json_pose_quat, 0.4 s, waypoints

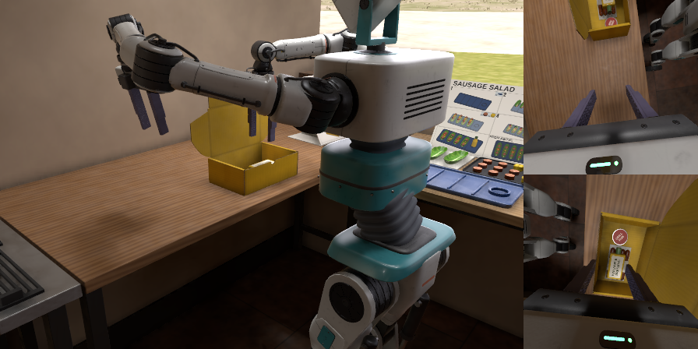R 475 -17 162, 1 1 -100, 100 7 1, 70. L 513 341 245, 1 -24 -97, -100 -6 0, 71. Base. Camera -531 925 550, 68 -64 -36, -68 -73 0
{"right": {"position": [0.475, -0.017, 0.162], "rotation": [0.001, 0.683, 0.730, 0.008], "gripper": 0.070}, "left": {"position": [0.513, 0.341, 0.245], "rotation": [0.084, 0.724, -0.679, 0.088], "gripper": 0.071}, "base": [0.000, 0.000, 0.000]}

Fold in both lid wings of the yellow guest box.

{"right": {"position": [0.482, -0.103, 0.215], "rotation": [-0.034, 0.682, 0.730, 0.030]}, "left": {"position": [0.528, 0.310, 0.248]}}
